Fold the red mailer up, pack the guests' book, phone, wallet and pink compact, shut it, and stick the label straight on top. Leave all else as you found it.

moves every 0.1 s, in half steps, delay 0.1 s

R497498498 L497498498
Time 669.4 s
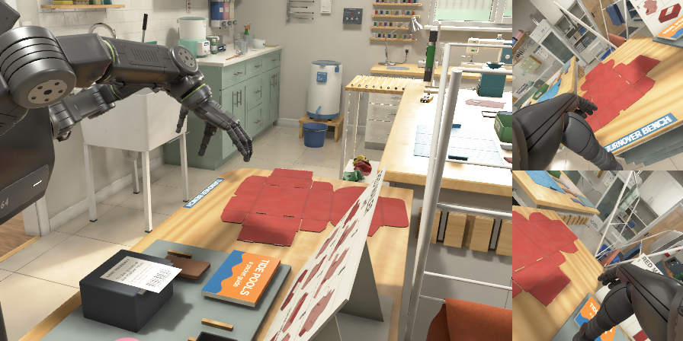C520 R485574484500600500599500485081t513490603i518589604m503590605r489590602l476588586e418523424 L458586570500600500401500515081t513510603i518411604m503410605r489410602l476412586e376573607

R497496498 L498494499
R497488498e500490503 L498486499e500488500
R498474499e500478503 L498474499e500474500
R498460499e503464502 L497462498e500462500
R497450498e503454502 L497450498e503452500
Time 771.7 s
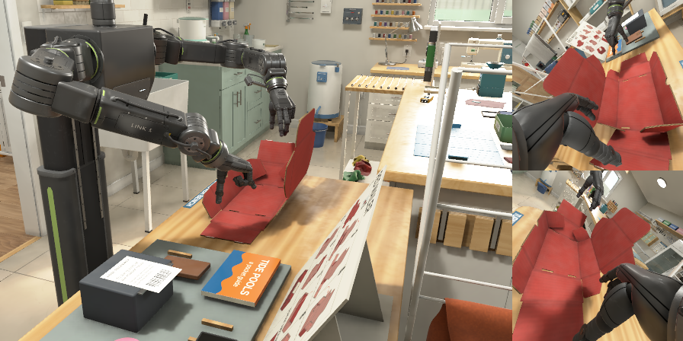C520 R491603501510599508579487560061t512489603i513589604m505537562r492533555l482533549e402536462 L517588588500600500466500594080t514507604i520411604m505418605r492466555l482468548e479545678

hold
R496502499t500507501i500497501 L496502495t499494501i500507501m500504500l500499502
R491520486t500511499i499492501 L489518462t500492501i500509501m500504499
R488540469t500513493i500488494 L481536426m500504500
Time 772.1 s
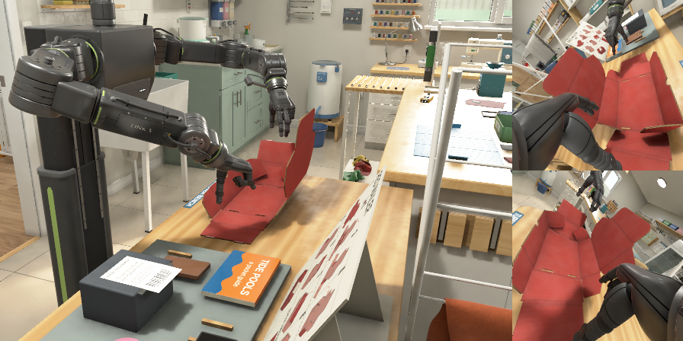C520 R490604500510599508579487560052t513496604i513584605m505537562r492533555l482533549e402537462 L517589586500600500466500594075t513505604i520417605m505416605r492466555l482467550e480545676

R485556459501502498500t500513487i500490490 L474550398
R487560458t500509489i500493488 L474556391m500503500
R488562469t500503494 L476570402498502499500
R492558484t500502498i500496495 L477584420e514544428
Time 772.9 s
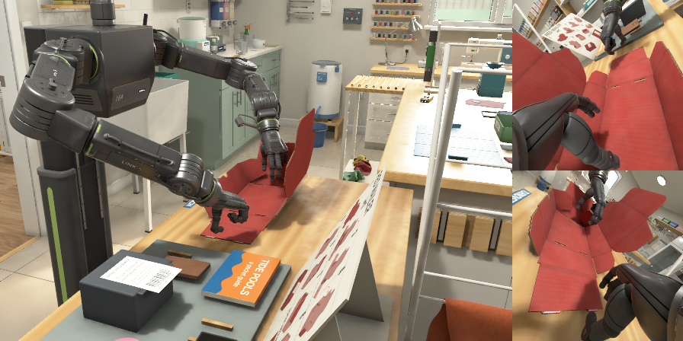C520 R488623492511599508580486559026t513513591i513567594m505537561r492534555l482533549e401547463 L511615561499600500467499594070t513502604i520420605m505419605r492466555l482467550e486558655

R498500503m500500501l500500501 L498562503
L498544503
Ri500501499 L499526502
hold
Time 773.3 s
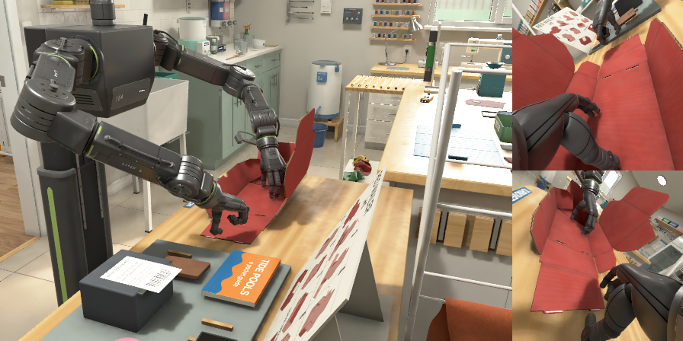C520 R488623492511599508580486559030t513510591i513568592m505537562r492533556l482533550e401548463 L511627561500600500467500594070t513502604i520420605m505419605r492466555l482467550e484565653

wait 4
R500498503 Lm500500501
hold
hold
hold
L499504502
L499510502
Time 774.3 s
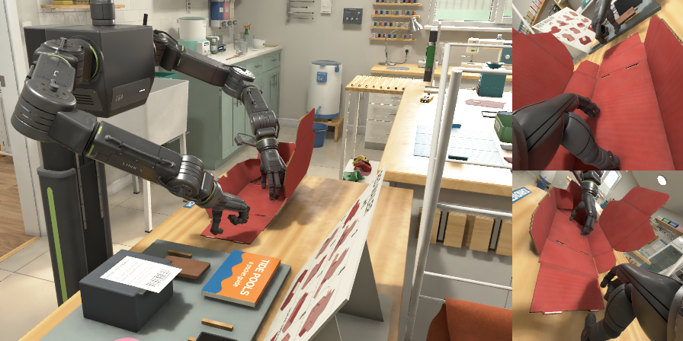C520 R488623493511599508580486559030t513510591i513569591m505537562r492533556l482533550e402548463 L511627561500600500467500594070t513502604i520420605m506419605r492466555l482467550e484565653

L498514503
L498520503
L499522504
Lm500499501
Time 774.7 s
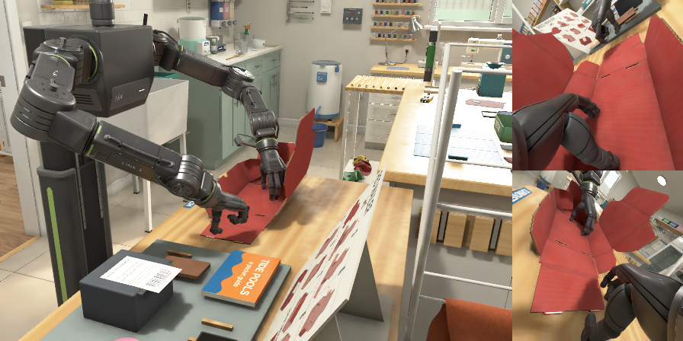C520 R488623493511599508580486559030t513510591i513569591m505537562r492533556l482533550e402548463 L511627561501600499467501594070t513502604i520420605m505420605r492466555l482467550e484565653

hold
hold
R501522506 L498524506
R501542508 L498526506t499499501
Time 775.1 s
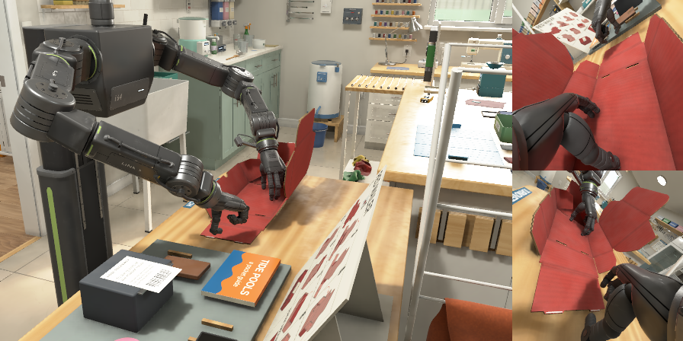C520 R488623493511599508580486559030t513510591i513569591m505537562r492533556l482533550e402548463 L511627561501600499467501594070t513503604i520420605m505420604r492466555l482467550e484565653

R501538508 L498530506m500498502
Lt499498501m500497502
hold
R502502504
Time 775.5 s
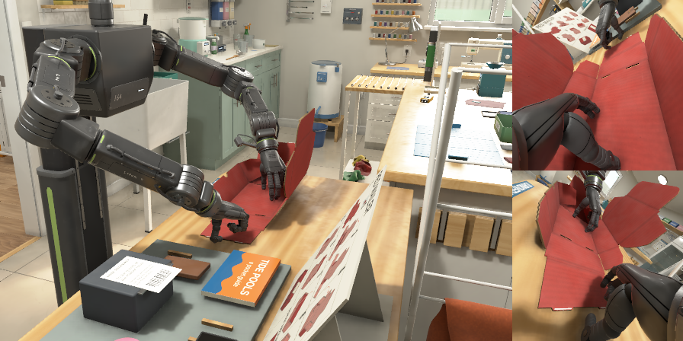C520 R488629494511599508580486559030t513510591i513569591m505537562r492533556l482533550e403551464 L511627560501600499467501594070t513503605i520420605m505421604r492466555l482467550e484565652

Lm500496502
Lt499497500m500495503
R504504501
R506508502
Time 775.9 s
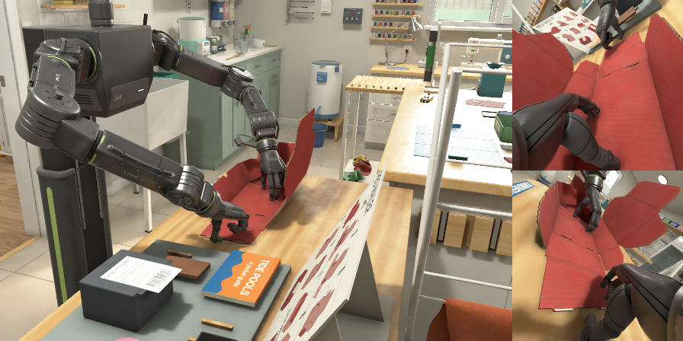C520 R488629494511599508580486559030t513510591i513569591m505537562r492533556l482533550e404551464 L511627560501600499467501594070t513503605i520420605m505421605r492466555l482467550e484565652

R506510502 Lt499497500m500494502
R504508501
R504506498 Lm500494502
R503502500
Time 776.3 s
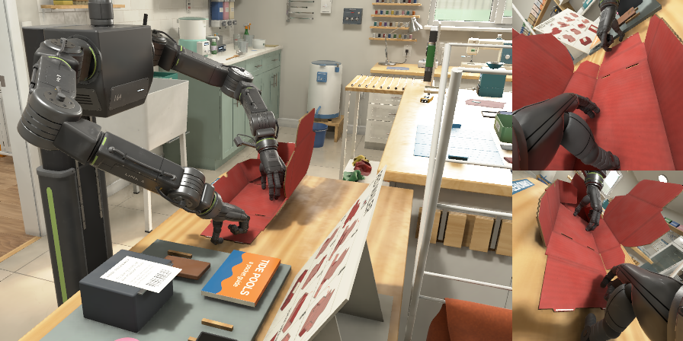C520 R488630494511599508580486559030t513510591i513569591m505537562r492533556l482533550e404552465 L511627561501600499467502594070t513502604i520420605m505420605r492466555l482467550e484566653

L499532504t499497501
hold
Lm500494502
hold
Lm500493502
hold
R504500498
Rt499499500
R506502502 Lt500496500m500492501
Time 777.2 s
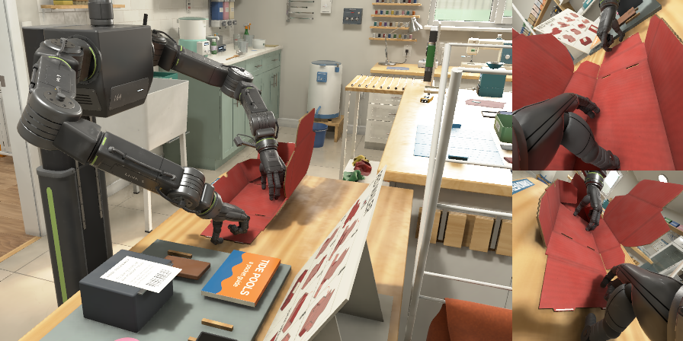C520 R488630494511599508580486559030t513510591i513569591m505537562r492533556l482533550e404552465 L511627561501600498467502594070t513502605i520420605m505420605r492466555l482467550e484566653

R507502508
R507502510t501500500
R507502510t501501500 Lm500492502
R507502510
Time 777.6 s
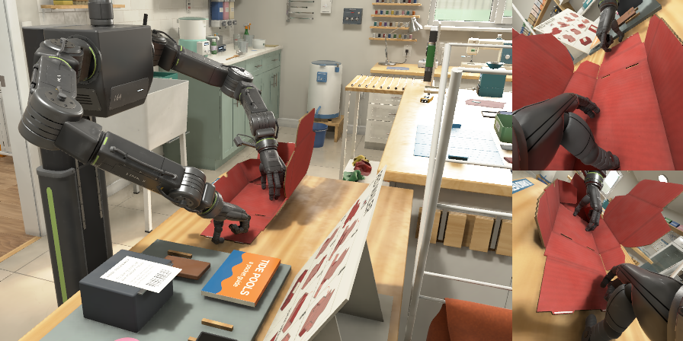C520 R489630495511599508580486559031t513510591i513569591m505537562r492533556l482533550e405552465 L511627561501600499467502594070t513502604i520420605m505420605r492466555l482467550e484566653

R507502510 Lm500492502
R507502510
R506502512 Lm501491501
R503502500 Lt500496501
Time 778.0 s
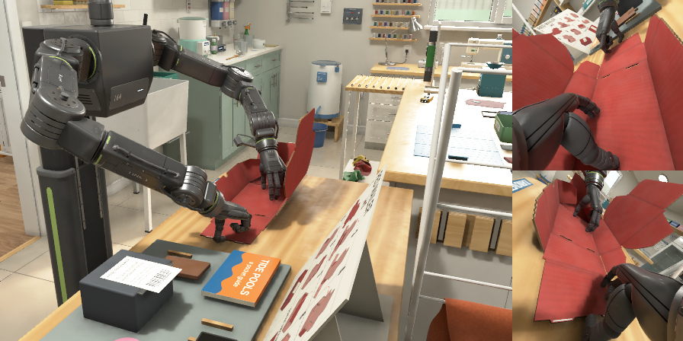C520 R489630496511599508580486559031t512509591i513569591m505537562r492533556l482533550e406552465 L511627561501600498467502594070t513502604i520420605m505420605r492466555l482467550e484566653

hold
hold
hold
Rt501501499 Lt499496501m500490501
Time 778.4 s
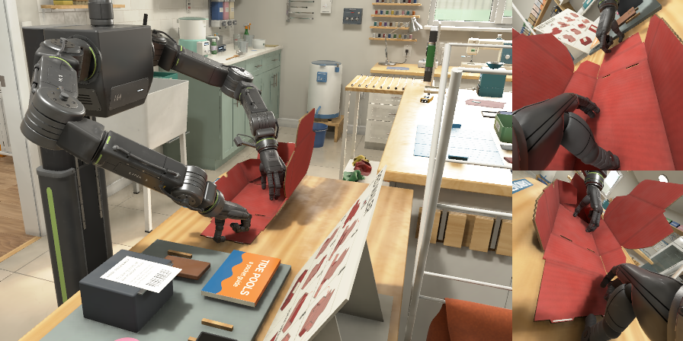C520 R489630496511599508580486559030t512510591i513569591m505537562r492533556l482533550e406552465 L511627561501600499466502594070t513502605i520420605m505420605r492466555l482467550e484566653

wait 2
R505502504
R504502505
R505500506t502501499
hold
R504498505 Lm501489501
R504496505
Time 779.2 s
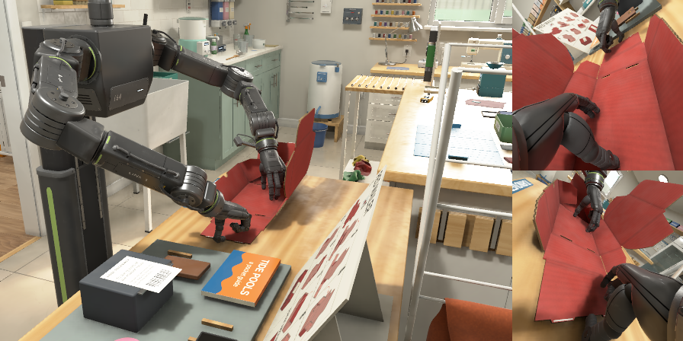C520 R489630496511599508580486559030t512510591i513569591m505537562r492533556l482533550e406552465 L511627561501600499466502594070t512502605i520420605m505420605r492466555l482467550e484566653

R505494506
R505492506
R505488506t503501499
R507486508 Lm501488500
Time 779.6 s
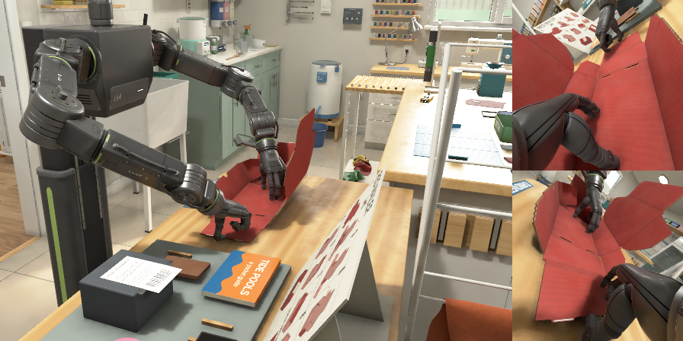C520 R489629496511599508579486559030t512510591i513569591m505537562r492533556l482533550e405551465 L511627561501600499466502594070t512502605i520420605m505420605r492466555l482467550e484566653

R507482510t504501499
R506478512
R508474516t504502499
R510474517t505502499 Lt500495500
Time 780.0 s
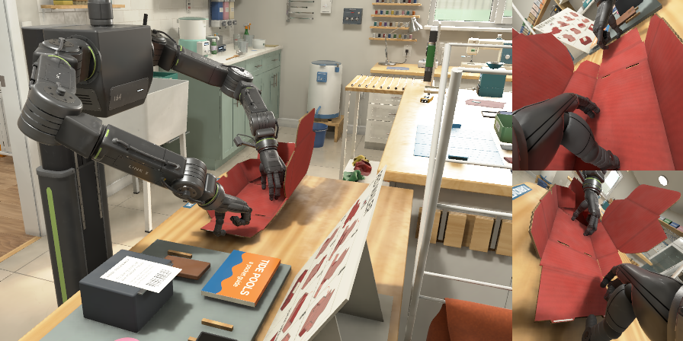C520 R489625497511599508579486559031t511509591i513569591m505537562r492533556l482533550e405549464 L511627561501600499466501594070t512502605i520420605m505420605r492466555l482467550e484566653

R510476520 Lm501487500
R510478520
R510480523502500501500 Lm501487501
R510482523t505503499
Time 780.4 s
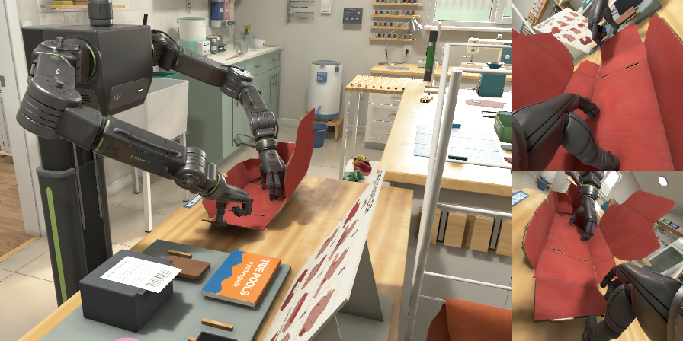C520 R490620499511599508579486559031t512509591i513569591m505537562r492533556l482533550e406546464 L511627561501600499466501594070t512502604i520420605m505419605r492466555l482467550e484566653

R511484526
R511488526t505502499e513480502
R511490528 Lt500496501
R512490527
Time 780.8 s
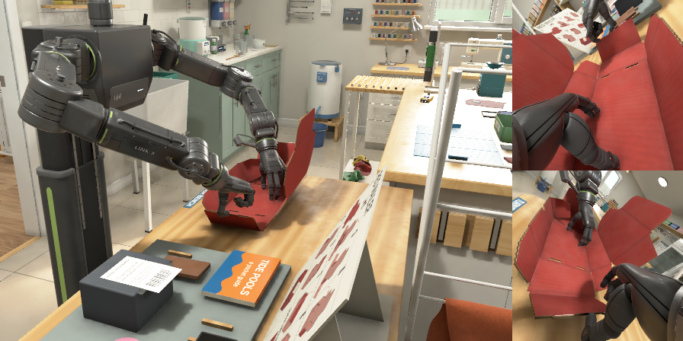C520 R491616502511599508579486559029t513511590i513569591m505537562r492533556l482533550e407543464 L511627561501600499466502594070t512502604i520420605m505419605r492466555l482467550e484566653

R493486510502504501500
R466480485500508500500
R435478469500514500500t500498500
R413484473500520500500t497498500
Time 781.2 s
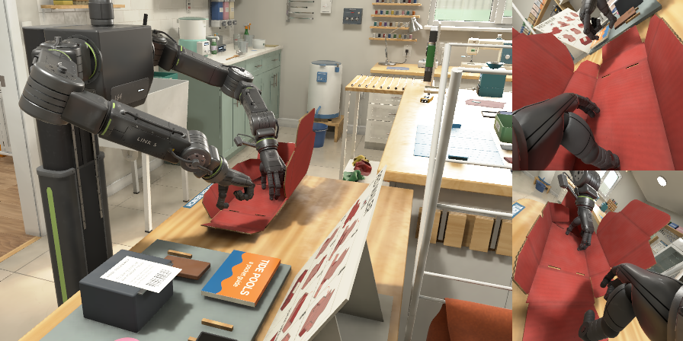C520 R488612503511599508581486557028t517512590i513569591m505537562r492533556l482533550e402539462 L511627561501600499466502594069t513501604i520420605m506419605r492466555l482467550e484566653

R400492483502522501500t496498500e390494483 Lt499497501
R398494489502522501500t497499500e383508490
R398496489502524501500
R400496488500524503500
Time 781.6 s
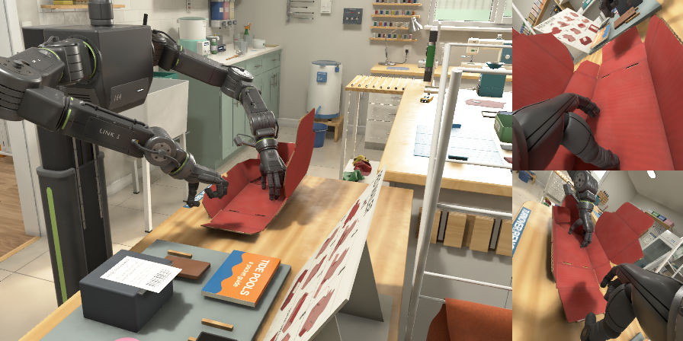C520 R470610500513599506588486545030t513510591i513569591m505537562r492533556l482533550e381539460 L511627561501600499466501594069t513501605i520420605m505419605r492466555l482467550e484566653

R424498491500518503500 Lt500498500m500488500
R461500496
Lt500498500
hold
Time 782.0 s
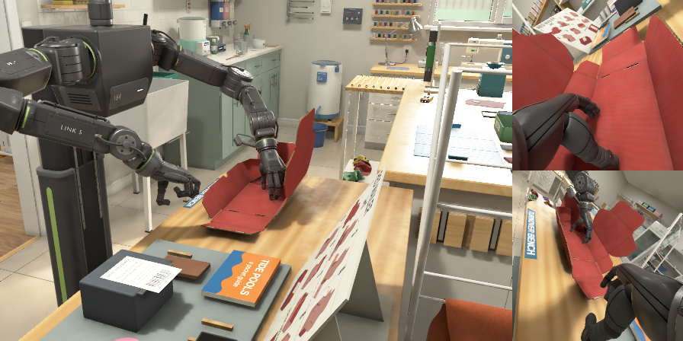C520 R458609499513599505592486537030t513510591i513569591m505537562r492533556l482533550e369539461 L511627561501600499466501594069t512501605i520420605m505419605r492466555l482467550e484566653

L500534503t500499500
R503502500500500500500
hold
Rt501500500i500501501
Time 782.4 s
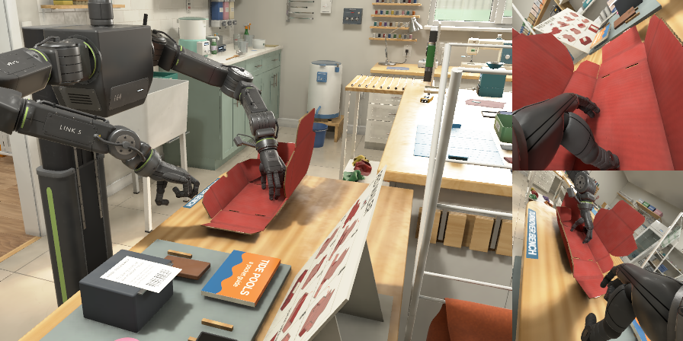C520 R457610499513599505592486537030t513510591i513569591m505537562r492533556l482533550e369539461 L511627561501600499466501594070t512502604i520420605m505419605r492466555l482467550e484566653

R506502499t516508504i500510504m500500508r500500502
Rt536525501i502526505m498514532r499502519l500499507 Lt500499501
Rt543543490i504542494m498554541r496529542l496510528
Rt529554476i508536488m499583518r494573532l486543535
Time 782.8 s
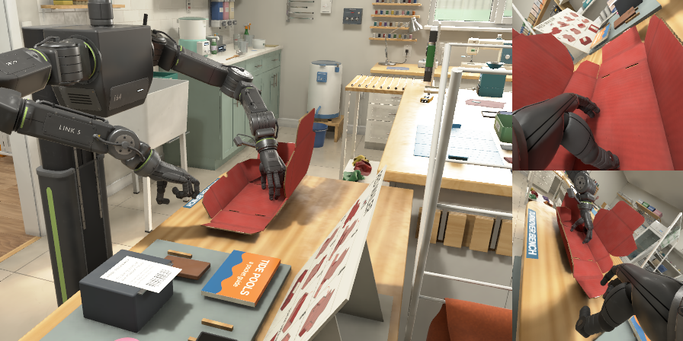C520 R457610499513599505592486536028t531519595i513582596m505537576r492533562l482532552e369540461 L511627561501600499466502594070t512502604i520420605m505419605r492466555l482467550e484566653

Rt502553470i507520488m501575489r495580506l481565514
Rt486536479i505507494r498554486l487555494
Rt490516489i502504496m500509493r499522485l494525488
Rt495502501i502498502m500487509r500505496l499507494 Lm501488501
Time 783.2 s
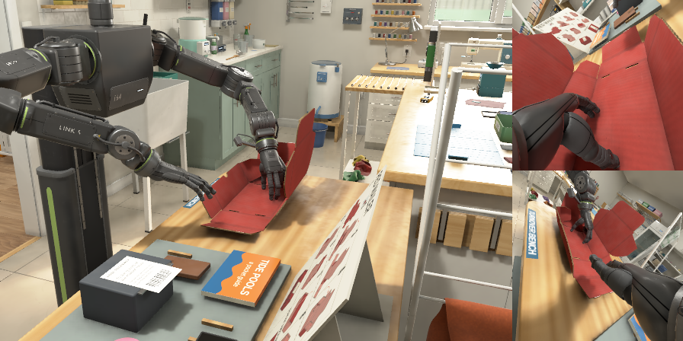C520 R457610498513599505592486536028t556581565i521617584m504625590r486613590l465593581e369540461 L511627561501600499466501594069t512501605i520420605m505419605r492466555l482467550e484566652

Rt495492510i502488511m500443517r501472515l501490506
Rt488487515i502482515m501415489r504427507l510456510 Lt501500499
Rt480484512i501480514m501429458r506418470l517435486
Rt482488506m501467451r505449448l514450464 Lm501487500
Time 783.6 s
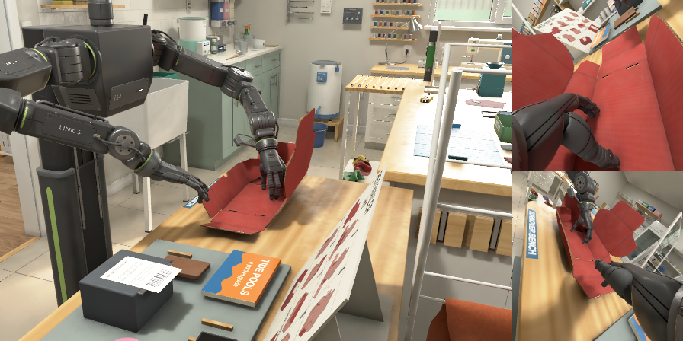C520 R457610498513599505592486536000t545578573i524608593m503566603r487583602l468581585e369540461 L511627561501600499466501594069t513502605i520420605m505420605r492466555l482467550e484566653

Rt489495502i500491504l510480465
Rt496497500m500500491r500500485
Rt500498501m500501497r500500496l500500495
R500504510499504502500t500498501r500500499l500500498
